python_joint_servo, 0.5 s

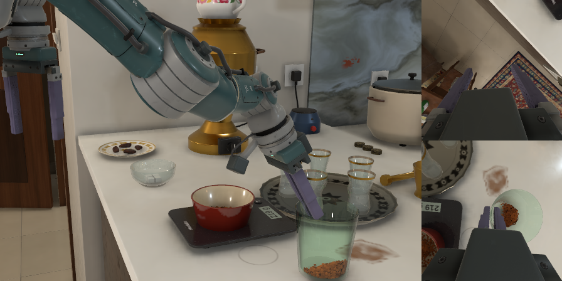R joints 24 37 -21 63 16 -65 51, 402 -443 90, 28 -39 -88, -70 -70 9, 8. L joints 68 11 -85 110 70 -97 97, 241 -1 219, 0 0 -100, 0 -100 0, 80. Torso joints 846. Camera -350 -593 419, 88 40 -27, 41 -91 1
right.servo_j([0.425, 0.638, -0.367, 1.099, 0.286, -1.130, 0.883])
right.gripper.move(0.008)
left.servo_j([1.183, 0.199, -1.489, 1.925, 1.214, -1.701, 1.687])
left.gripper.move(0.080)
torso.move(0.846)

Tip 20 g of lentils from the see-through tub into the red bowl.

right.servo_j([0.435, 0.632, -0.373, 1.084, 0.281, -1.132, 0.879])
right.gripper.move(0.040)
